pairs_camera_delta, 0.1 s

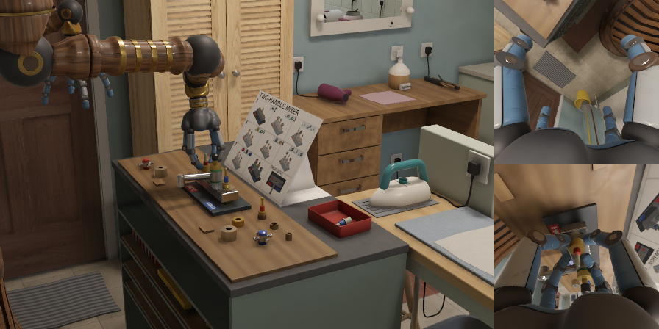R -135 -6 2252, 10 98 17, 84 1 -54, 41, tips 0 -30 179, 31 0 179, 0 30 179, -31 0 178. L -573 -231 2361, 0 94 35, 43 31 -85, 195, tips 0 110 179, 110 0 179, 0 -110 179, -110 0 179. Base. Camera 884, -1 -94 -35

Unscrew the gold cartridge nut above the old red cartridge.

R: position x=+0 y=+4 z=+1 rotation rx=+2.0 ry=+10.8 rz=+2.4 grip=-10 thumb thumb_x=+0 thumb_y=+5 thumb_z=+0 index index_x=-6 index_y=+0 index_z=-1 middle middle_x=+0 middle_y=-5 middle_z=+0 ring ring_x=+4 ring_y=+0 ring_z=+0 | L: position x=+0 y=+0 z=+0 rotation rx=-0.1 ry=+0.0 rz=+0.0 | base forward=+0 left=+0 turn_left=+0.0
